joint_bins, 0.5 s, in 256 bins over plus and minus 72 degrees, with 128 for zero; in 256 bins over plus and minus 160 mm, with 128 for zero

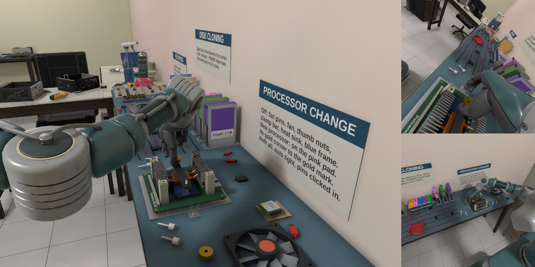R joints 74 44 -73 88 105 -69 -49, 555 -86 69, 1 0 -100, 6 100 0, 36, tips 17 21 124, 24 72 126, 6 72 125, -10 40 66, -22 39 60. Torso joints 607. Base. Camera 372 -773 429, 34 86 -38, 93 -37 -1

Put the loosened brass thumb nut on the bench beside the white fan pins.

128 128 129 125 129 126 125 89 127 131 128 128 127 128 128 127 128 128 128 128 128 128 128 128 128 128 128
